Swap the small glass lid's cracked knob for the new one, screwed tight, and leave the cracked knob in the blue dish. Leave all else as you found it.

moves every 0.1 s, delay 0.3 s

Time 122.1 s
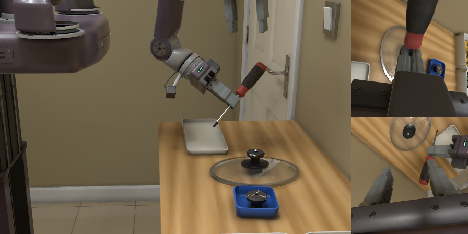C518 R543533513513599504415509552060e480438495 L540581534574559468503450414005e497478552

L492507525494476523500
L492506525495475522500
L492506524495475521500
L492506524496474521500
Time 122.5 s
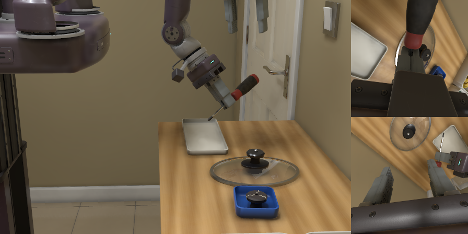C518 R543533513513599504415509552060e480438495 L537585546554582483552451430005e498468559

L492506524498473520500
L492507523498473520500
L491510523499473519500
L491518522500475518500
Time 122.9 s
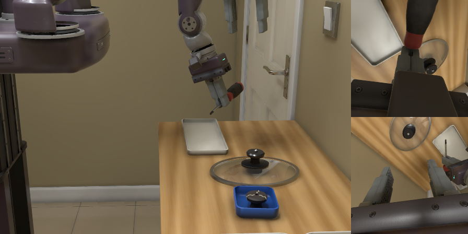C518 R543533513513599504415509552060e479438495 L534588556531595493586469460005e501466564

L493528519501479514500
L495533512501486509500
L497531505
L498522501
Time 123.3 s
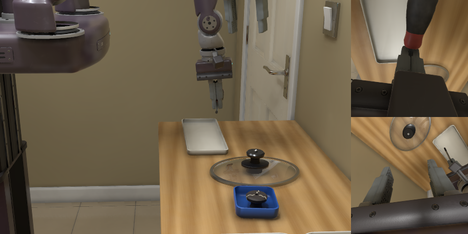C518 R543533513513599504415509552060e479438495 L531594565505600499600495496005e506473569

hold
hold
L499498500500500500500
hold
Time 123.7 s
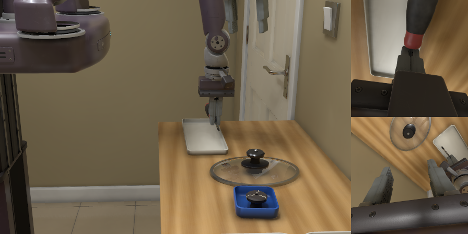C518 R544533513513599504415509552060e479438495 L530606568500600500600500505005e510482570

hold
L498510500
L496519499
L496520499
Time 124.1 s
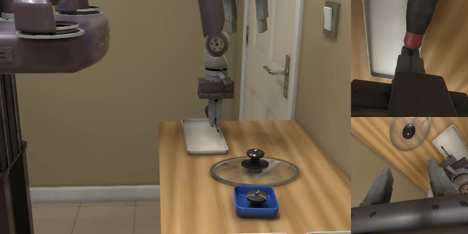C518 R543533513513599504415509552060e479438495 L530606568500600500600500505005e510482570

L497515499
L498511500
L498507500
L499503500
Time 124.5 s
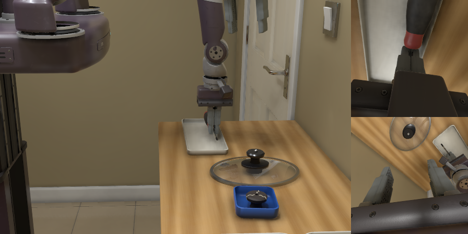C518 R543533513513599504415509552060e479438495 L530613567500600500600500505005e511489569

hold
hold
L500499500500500500511
hold
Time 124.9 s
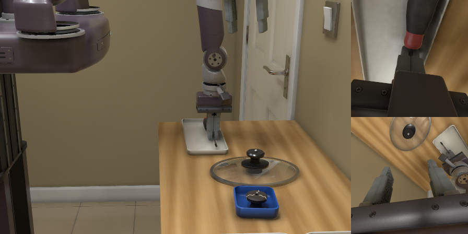C518 R543533513513599504415509552060e479438495 L529616567500600500600500505005e512491569

hold
hold
L498491500
L499476500
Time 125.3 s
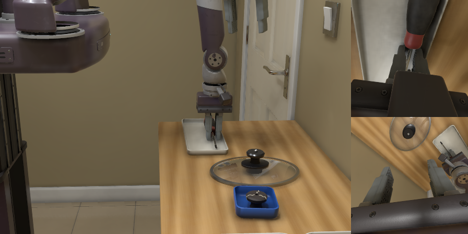C518 R543533513513599504415509552060e479438495 L529616567500600500600500505016e512491569

L497461500500500500540
L491453500500500500540
L483451501500500500532
L475454503
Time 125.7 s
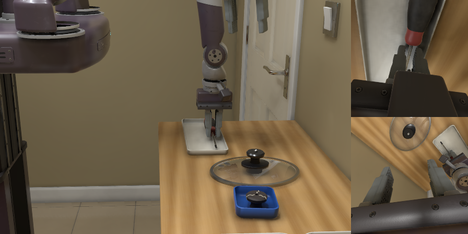C518 R544533513513599504415509552060e479438495 L529610567500600500600500505016e510483569

L473461504
L477469503
L484480502
L492491501
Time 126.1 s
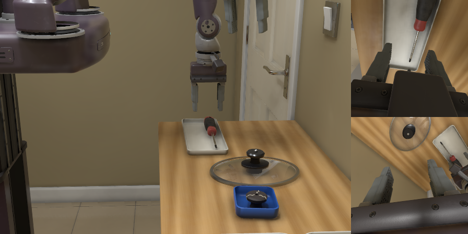C518 R543533513513599504415509552060e479438495 L523592568501600500600499505060e504468570

hold
hold
hold
hold
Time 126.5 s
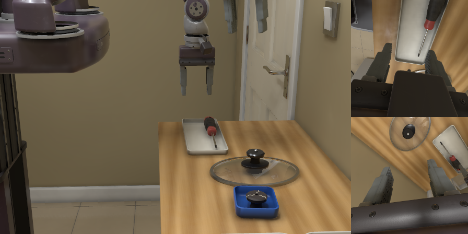C518 R543533513513599504415509552060e480438495 L517583569500600500600500505060e498459571

hold
L499499498
hold
hold
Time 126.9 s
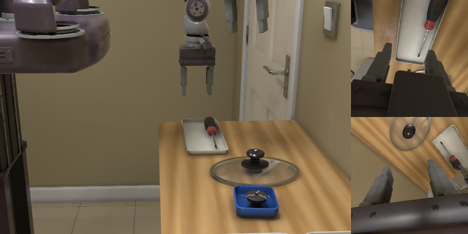C518 R543533513513599504415509552060e479438495 L517583569500600500600500505060e498459571

hold
hold
hold
hold
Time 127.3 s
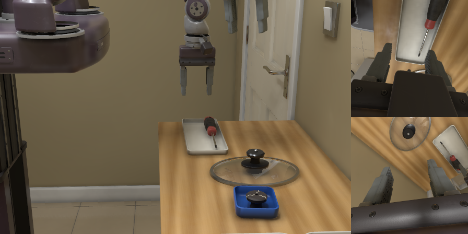C518 R543533513513599504415509552060e480438495 L517583568500600500600500505060e498459570

hold
hold
hold
hold
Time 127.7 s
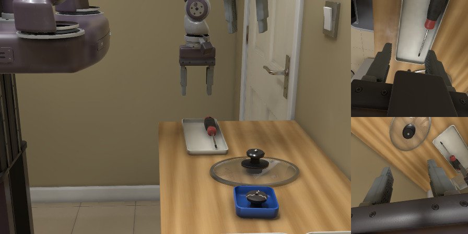C518 R543533513513599504415509552060e479438495 L517583568500600500600500505060e498459570

hold
hold
hold
hold
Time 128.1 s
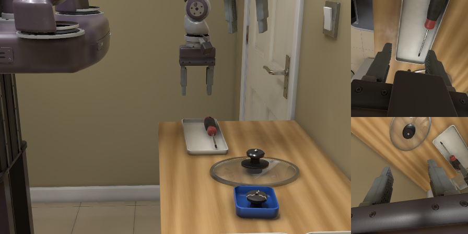C518 R543533513513599504415509552060e479438495 L517583568500600500600500505060e498459570

done
